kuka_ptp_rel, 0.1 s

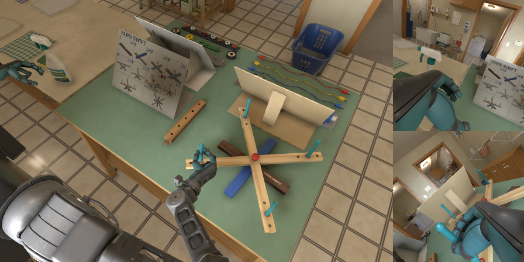R joints 6 79 -58 123 125 52 25, 468 -307 959, 76 61 -24, 62 -78 -2, 10, tips 15 34 124, 24 58 126, 6 58 126, -10 43 56. L joints -28 30 45 120 77 -61 27, 416 461 1031, 38 -67 -64, -87 -49 0, 50, tips 15 -14 124, 24 -80 126, 7 -80 125, -10 -40 66. Torso joints 574. Base. Camera 61 -511 1751, 50 28 -82, 48 -87 0

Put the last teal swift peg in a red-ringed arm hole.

R: PTP_REL {A1 -0.04, A2 -0.15, A3 -0.04, A4 -0.09, A5 -0.10, A6 0.03, A7 -0.02}
R: GRIP(0.0)
R: SET_thumb({thumb_x 0.3, thumb_y -1.2, thumb_z 0.1})
R: SET_middle({middle_x 0.2, middle_y 1.0, middle_z 0.3})
